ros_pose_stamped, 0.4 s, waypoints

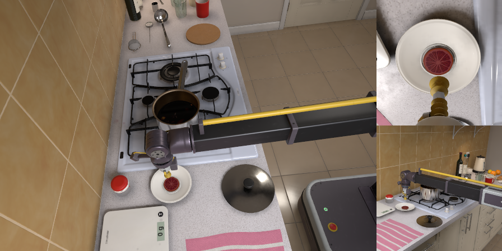R 993 16 978, 0 0 -100, 0 -100 0, 40. Camera 880 458 1810, 3 -61 -79, -99 7 -9
pose: {position: {x: 0.9935, y: 0.0162, z: 0.9783}, orientation: {x: 1.000, y: 0.000, z: -0.001, w: 0.001}}
gripper: {position: 0.0400}

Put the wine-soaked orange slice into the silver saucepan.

pose: {position: {x: 0.9909, y: 0.0175, z: 0.9361}, orientation: {x: 1.000, y: 0.000, z: 0.000, w: 0.000}}
